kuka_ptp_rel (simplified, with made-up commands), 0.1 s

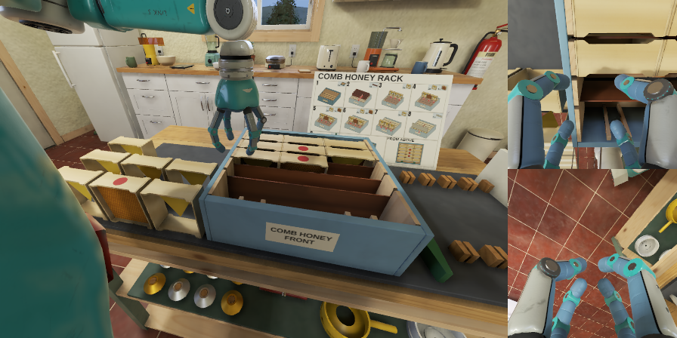R joints 53 100 -69 129 88 -68 21, 316 -424 213, 2 -2 -100, 92 38 1, 22, tips 0 -18 123, 18 0 123, 0 18 123, -18 0 123. L joints 41 74 -49 119 -102 86 40, 373 349 176, -1 -1 -100, 98 -20 -1, 68, tips 0 41 123, 41 0 123, 0 -41 123, -40 0 123. Torso joints 527. Base. Head 46 34. Camera 138 63 359, 58 59 -56, 72 -70 0

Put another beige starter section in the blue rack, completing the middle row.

R: GRIP(22.1)
L: PTP_REL {A1 -3.55, A2 4.82, A3 1.15, A4 2.75, A5 0.84, A6 -3.21, A7 -1.25}
L: GRIP(68.3)
